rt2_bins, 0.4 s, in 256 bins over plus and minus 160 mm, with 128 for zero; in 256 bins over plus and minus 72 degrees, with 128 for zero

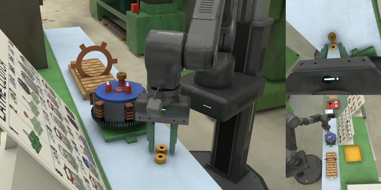R 581 208 21, 0 0 -100, 58 -81 0, 35. Base. Camera 1024 593 429, -64 -64 -43, -71 70 0

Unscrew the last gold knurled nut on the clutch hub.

0 127 123 170 128 128 120 173 128 128 128
